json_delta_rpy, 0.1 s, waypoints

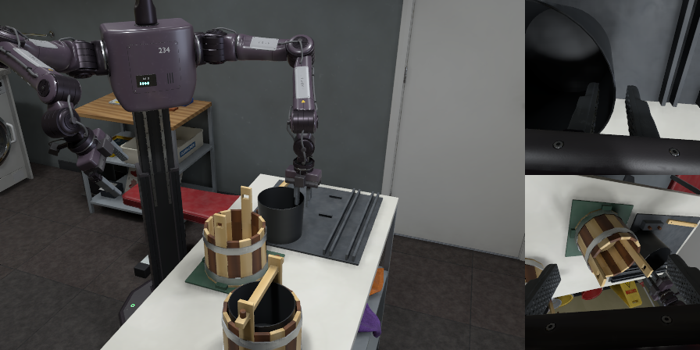R 537 -185 1217, -18 54 -82, -86 32 40, 110. L 467 386 968, 0 0 -100, 69 72 0, 27. Base. Camera 1727 -248 1778, -83 32 -45, 37 93 -1

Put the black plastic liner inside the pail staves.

{"right": {"position": {"x": 0.5, "y": 0.9, "z": -0.3}, "rotation": {"roll": -0.2, "pitch": -0.1, "yaw": -0.3}}, "left": {"position": {"x": 0.7, "y": 0.5, "z": 0.2}, "rotation": {"roll": 0.0, "pitch": -0.1, "yaw": 0.0}, "grip": 0.00}, "base": {"forward": 0.0, "left": 0.1, "turn_left": 0.0}}
